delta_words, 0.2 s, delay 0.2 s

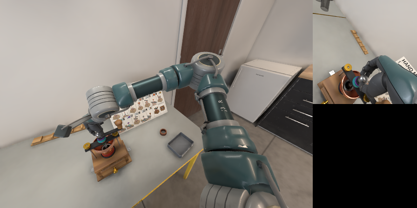R -242 363 268, -1 100 0, -85 -1 53, 17, tips 14 31 124, 24 62 125, 6 64 125, -10 43 56, -22 42 50. Base. Camera 587, 0 61 79, 100 0 0

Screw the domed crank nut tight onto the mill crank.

R up 1 away 14 tipaway 0 open 1t500499500i500501500m500501500r499499500l500500500 B500500500
